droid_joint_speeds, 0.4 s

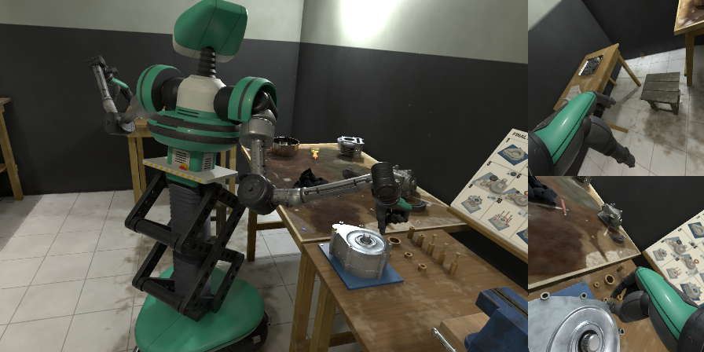R joints -34 19 98 97 81 -93 -55, 34 -661 102, 6 -1 -100, 97 -24 6, 0, tips 12 38 124, 18 57 125, 7 44 74, -10 41 66, -22 40 60. L joints 5 50 79 90 59 -115 -44, 241 677 226, 0 0 -100, -100 0 0, 96, tips 15 12 123, 21 -106 124, 4 -106 125, -13 -107 122, -28 -104 102. Torso joints 200. Base. Camera -838 -746 581, 81 44 -39, 50 -86 6

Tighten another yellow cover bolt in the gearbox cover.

[0.00, 0.00, 0.00, 0.00, 0.00, 0.00, 0.00, 0.95, -0.001, -0.032, 0.005, -0.005, 0.033, 0.007, 0.000, 0.000, 0.000, 0.000, 0.000, 0.000, 0.000, 0.000, 0.000, 0.00, 0.00, 0.00, 0.00, 0.00, 0.00, 0.00, 0.00, 0.000, 0.000, 0.000, 0.000, 0.000, 0.000, 0.000, 0.000, 0.000, 0.000, 0.000, 0.000, 0.000, 0.000, 0.000, 0.000, 0.000, 0.000, 0.000]
